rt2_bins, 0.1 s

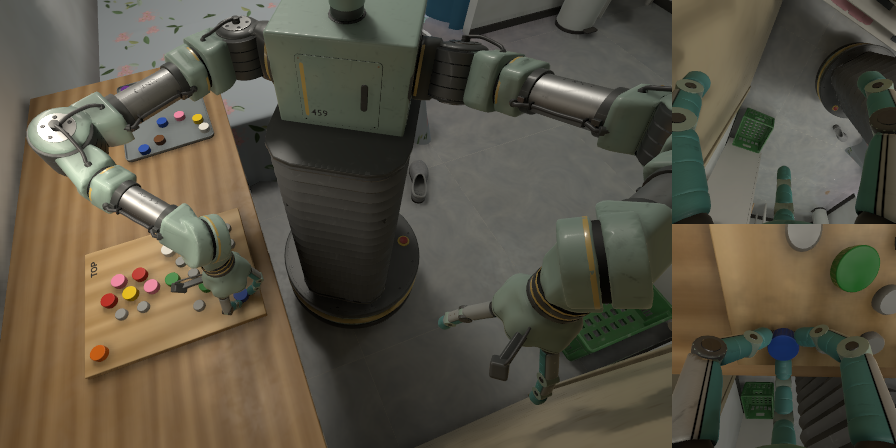R 450 -150 817, 0 0 -100, -100 -9 0, 26, tips 0 -21 146, 18 10 146, -18 10 145. L 496 330 1041, 0 0 -100, 0 -100 0, 142, tips 0 82 147, 71 -41 147, -71 -41 147. Base. Camera 683 151 1574, -50 -15 -85, -23 97 -4

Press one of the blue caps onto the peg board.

0 128 128 128 128 128 128 236 128 128 128 128 128 128 128 128 128 128 128 128 128 128 128 0 128 128 128 128 128 128 128 128 128 128 128 128
